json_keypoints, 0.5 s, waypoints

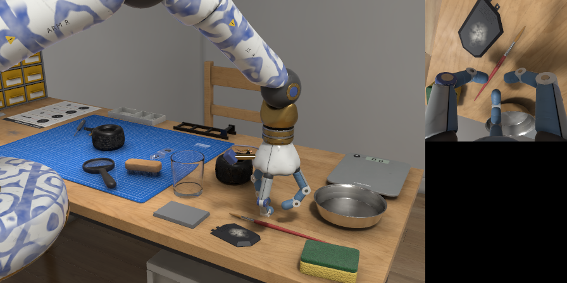R 618 82 44, 0 0 -100, 68 73 0, 31, tips 0 -23 132, 20 12 133, -20 12 132. Camera 304 -654 483, 23 91 -35, 97 -24 0
{"arm": {"points": [618.1, 81.9, 164.3, 600.6, 63.6, 44.3, 635.1, 100.6, 44.3], "thumb": [0.0, -23.3, 132.3], "index": [20.0, 11.6, 132.9], "middle": [-20.2, 11.7, 132.4]}}

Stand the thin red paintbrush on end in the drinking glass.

{"arm": {"points": [619.1, 84.7, 118.8, 601.8, 66.8, -1.2, 636.6, 102.9, -1.2], "thumb": [0.0, -23.6, 132.1], "index": [20.0, 11.6, 133.0], "middle": [-20.4, 12.0, 132.2]}}
